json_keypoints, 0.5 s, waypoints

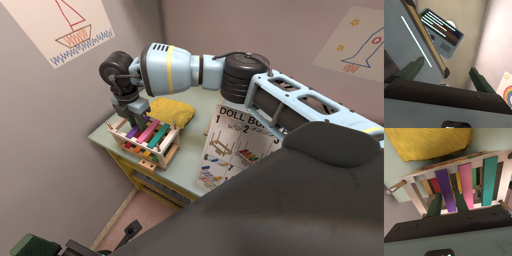R 564 -52 139, -3 4 -100, -83 -55 0, 30. L 225 92 306, 0 -20 98, 77 63 13, 110. Base. Head -30 50. Camera 161 -39 549, 56 -32 -76, -50 -87 0
{"right": {"points": [567.6, -56.7, 258.8, 585.2, -37.9, 138.9, 543.4, -65.5, 138.9]}, "left": {"points": [225.1, 115.8, 188.1, 274.4, 132.9, 314.1, 175.0, 51.0, 297.2]}, "base": [0.0, 0.0, 0.000], "head": [-0.525, 0.871]}

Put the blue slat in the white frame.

{"right": {"points": [568.4, -101.9, 300.0, 586.1, -83.2, 180.1, 544.3, -110.8, 180.1]}, "left": {"points": [225.2, 116.1, 188.2, 274.5, 133.2, 314.3, 175.1, 51.2, 297.3]}}
